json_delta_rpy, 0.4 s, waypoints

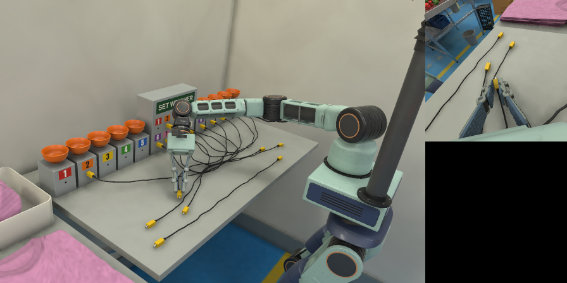R 479 272 860, -48 53 -70, 74 67 -1, 13. Camera -142 1078 1518, 49 -76 -42, -81 -58 11

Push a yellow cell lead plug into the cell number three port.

{"arm": {"position": {"x": 24.9, "y": -2.9, "z": 29.8}, "rotation": {"roll": -0.1, "pitch": 0.0, "yaw": -13.4}, "grip": 0.00}}
